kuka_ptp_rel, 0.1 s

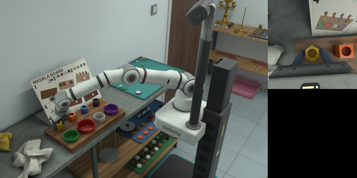R joints -58 65 43 -20 61 65, 532 630 56, 35 0 -94, 1 -100 0, 56. Torso joints 494. Base. Camera -558 1334 1043, 52 -68 -52, -79 -61 1

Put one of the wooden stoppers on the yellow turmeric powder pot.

PTP_REL {A1 0.00, A2 -0.35, A3 -0.21, A4 0.10, A5 0.52, A6 -0.21}
